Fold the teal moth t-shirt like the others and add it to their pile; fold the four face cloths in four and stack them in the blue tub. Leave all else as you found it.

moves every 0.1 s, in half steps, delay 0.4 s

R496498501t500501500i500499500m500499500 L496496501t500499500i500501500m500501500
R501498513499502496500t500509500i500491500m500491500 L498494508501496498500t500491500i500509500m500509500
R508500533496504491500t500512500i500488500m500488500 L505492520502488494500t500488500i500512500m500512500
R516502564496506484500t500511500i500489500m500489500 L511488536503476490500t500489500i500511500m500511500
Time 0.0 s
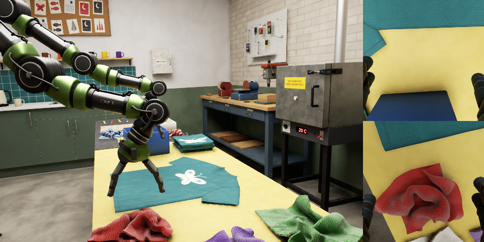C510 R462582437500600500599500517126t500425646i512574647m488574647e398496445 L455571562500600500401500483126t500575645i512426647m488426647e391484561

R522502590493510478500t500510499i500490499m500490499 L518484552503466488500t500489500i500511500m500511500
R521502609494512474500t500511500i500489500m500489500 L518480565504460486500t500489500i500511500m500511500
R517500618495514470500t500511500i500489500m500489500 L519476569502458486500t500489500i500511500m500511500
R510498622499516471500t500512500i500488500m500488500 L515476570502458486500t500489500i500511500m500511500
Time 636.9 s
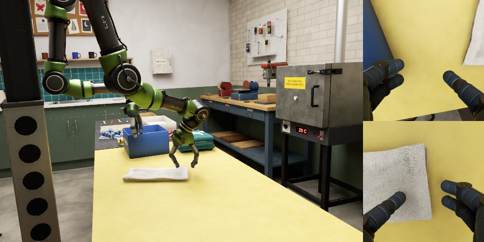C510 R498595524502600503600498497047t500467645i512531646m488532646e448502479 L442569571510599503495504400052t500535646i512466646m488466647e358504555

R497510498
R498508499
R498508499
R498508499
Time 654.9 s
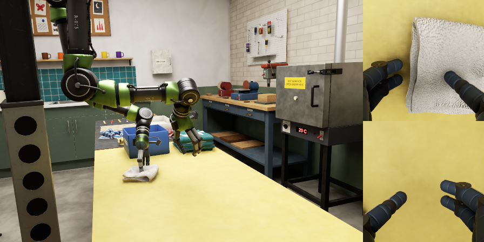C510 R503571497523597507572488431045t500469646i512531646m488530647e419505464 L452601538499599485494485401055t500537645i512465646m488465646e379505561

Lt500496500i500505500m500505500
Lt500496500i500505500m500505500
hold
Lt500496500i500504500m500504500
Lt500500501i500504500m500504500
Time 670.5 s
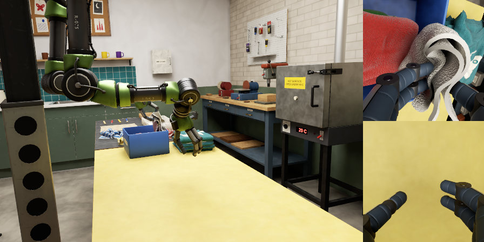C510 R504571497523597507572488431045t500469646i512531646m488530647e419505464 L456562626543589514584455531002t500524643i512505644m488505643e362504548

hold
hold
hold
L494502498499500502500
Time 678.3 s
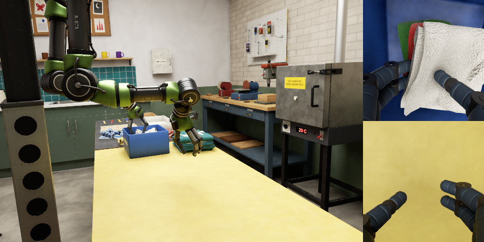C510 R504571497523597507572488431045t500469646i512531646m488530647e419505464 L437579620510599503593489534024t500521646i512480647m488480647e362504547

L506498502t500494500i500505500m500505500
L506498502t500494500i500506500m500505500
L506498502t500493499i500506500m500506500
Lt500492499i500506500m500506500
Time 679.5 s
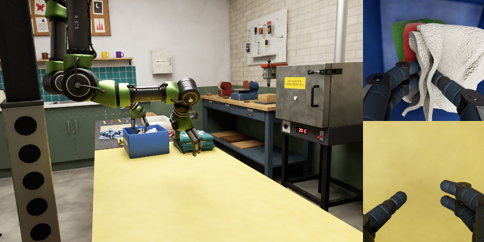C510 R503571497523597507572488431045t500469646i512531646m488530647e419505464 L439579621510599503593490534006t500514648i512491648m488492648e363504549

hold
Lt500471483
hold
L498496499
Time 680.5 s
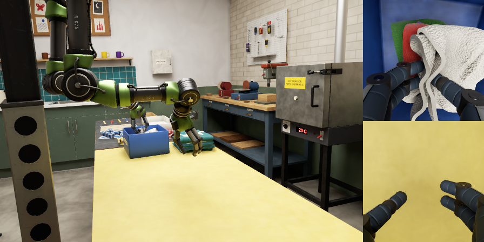C510 R504571497523597507572488431045t500469646i512531646m488530647e419505464 L439578621510599503593490534002t500511646i512493647m488493647e363504549

L498480499501500496500
L500478500501500496500
L500478500
L500478500502500497500
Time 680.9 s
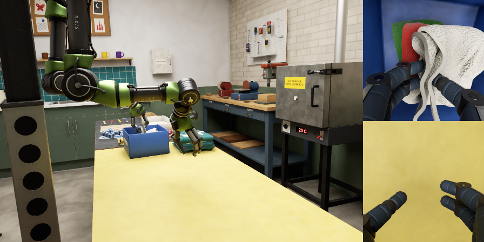C510 R504571497523597507572488431045t500469646i512531646m488530647e419505464 L439575621511599504593488534002t500512646i512493647m488493647e362504548

L500480500503500495500
L500480500
L500482500501500496500
L500484500
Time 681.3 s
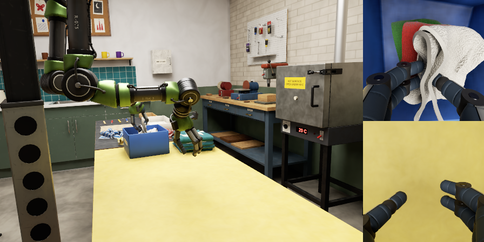C510 R504571497523597507572488431045t500469646i512531646m488530647e419505464 L440572621513599504593486534002t500512646i512493647m488493647e361504547

L500488500499500497500
hold
hold
hold
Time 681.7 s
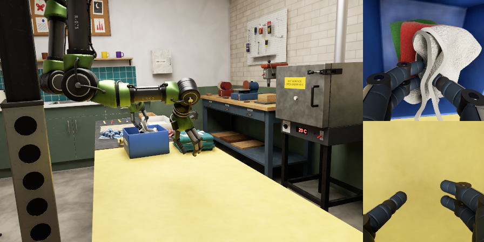C510 R503571497523597507572488431045t500469646i512531646m488530647e419505464 L440568621516599505593483534001t500512646i512493647m488493647e361503546

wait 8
L497502498
L497504498
L497510498
L497512498
L497514498
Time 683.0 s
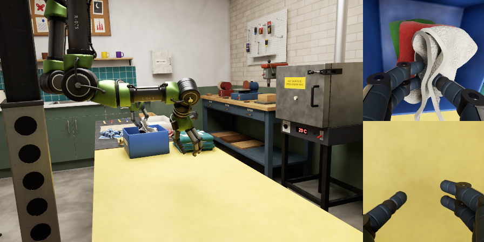C510 R504571497523597507572488431045t500469646i512531646m488530647e419505464 L440567621516599505593483534001t500512646i512493647m488493647e361503546

L497514498
L497514501
L497516501
L498516499
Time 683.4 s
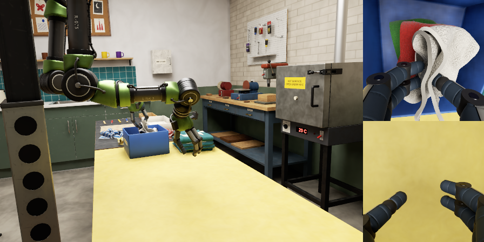C510 R504571497523597507572488431045t500469646i512531646m488530647e419505464 L440569621516599505593483534001t500512646i512493647m488493647e361503546

L498516499
L501514498
L502514501
L506510502501496498500
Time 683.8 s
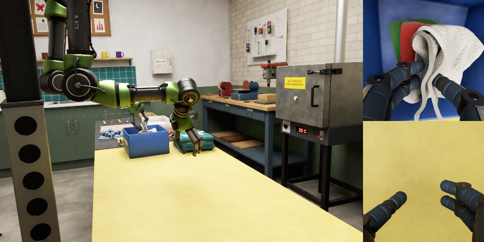C510 R503571497523597507572488431045t500469646i512531646m488530647e419505464 L440572621516599505593483534001t500512646i512493647m488493647e361503546

L508508503501494498500
L511506505500492500500
L514502505498492499500
L514500505498492499500
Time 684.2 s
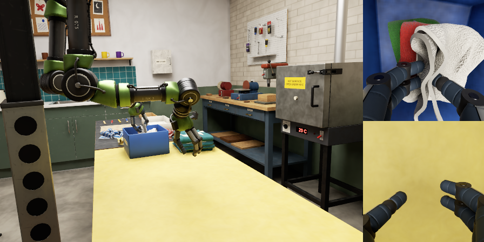C510 R503571497523597507572488431045t500469646i512531646m488530647e419505464 L440575621516599505593483534001t500512646i512493647m488493647e362504547

L514500505498492499500
L512500504498492499500
L511500505498492499500
L508500503
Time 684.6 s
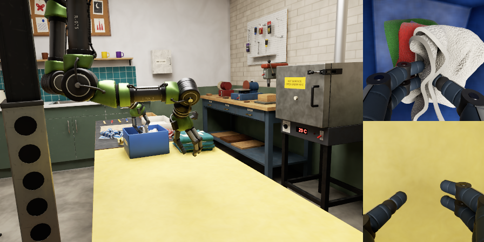C510 R503571497523597507572488431045t500469646i512531646m488530647e419505464 L442576622516598505591483537001t500512646i512493647m488493647e362504548

L506498502500496500500
hold
hold
hold
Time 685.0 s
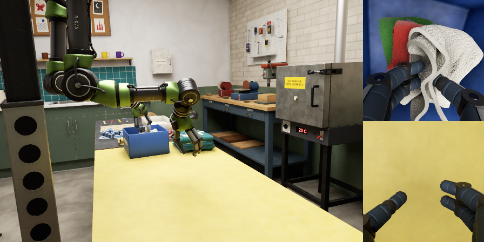C510 R503571497523597507572488431045t500469646i512531646m488530647e419505464 L444576623517598505589483542001t500511646i512493647m488493647e363504550

hold
hold
hold
hold
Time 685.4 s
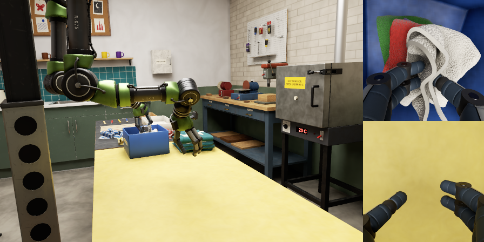C510 R503571497523597507572488431045t500469646i512531646m488530647e419505464 L445576623516599505589483543001t500511646i512493647m488493647e363504551

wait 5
L496498499
L494498498
L491494496
L489494495501502498500
L487492494
L486494495
L485494494500502500500
L485498494500504500500
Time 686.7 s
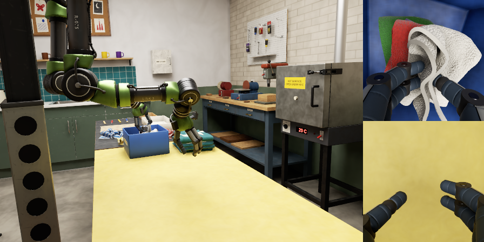C510 R504571497523597507572488431045t500469646i512531646m488530647e419505464 L444575623516598505589483543001t500511646i512493647m488493647e363504550

L485500494
L485502494500504500500
L486502493
L487502494502504501500
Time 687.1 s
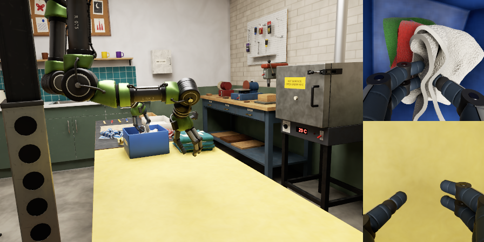C510 R503571497523597507572488431045t500469646i512531646m488530647e419505464 L442574622517598505589482542001t500511646i512493647m488493647e362504548

L489500495
L492500497
hold
hold
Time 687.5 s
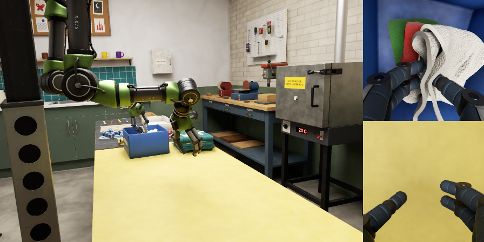C510 R504571497523597507572488431045t500469646i512531646m488530647e419505464 L440575621517598505590483540001t500511646i512493647m488493647e361503547

hold
hold
hold
hold
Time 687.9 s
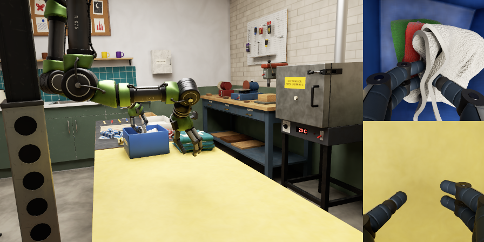C510 R504571497523597507572488431045t500469646i512531646m488530647e419505464 L439575621516599505591483539001t500511646i512493647m488493647e361503546

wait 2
L496498499
L494498498499500502500t500479488i500514492m500514492
L492498497499500504500t500499496i500495498m500495498
L492498497498502506500t500517500i500480500m500480500
L492498497498502506500t500521500i500478500m500478500
L492498497498502506500t500523501i500476500m500476500
L492500497498500506500t500510500i500488500m500488500
L492500497498500506500i500496500m500496500
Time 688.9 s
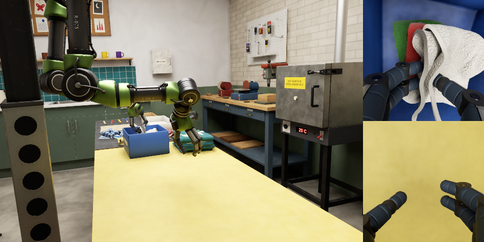C510 R504571497523597507572488431045t500469646i512531646m488530647e419505464 L438575621515599505591484539005t500512645i512490646m488491646e361503546

L492498497498500506500t500498500
L494498498
L494498498498500506500
L492500497498500506500
